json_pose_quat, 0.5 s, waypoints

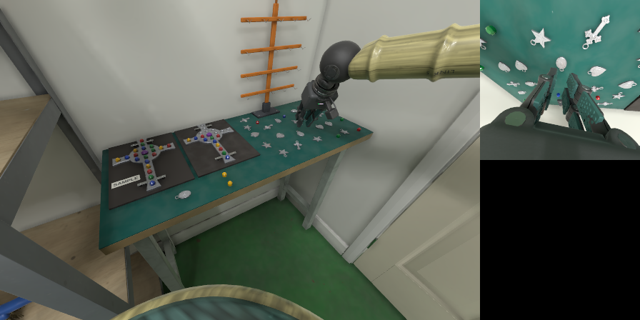R 740 151 70, 41 28 -87, -57 82 0, 20. Camera 123 44 369, 66 39 -64, 51 -86 0
{"arm": {"position": [0.740, 0.151, 0.070], "rotation": [0.244, -0.286, 0.923, 0.078], "gripper": 0.020}}

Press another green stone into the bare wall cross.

{"arm": {"position": [0.810, 0.044, 0.049], "rotation": [0.177, -0.309, 0.933, 0.058]}}
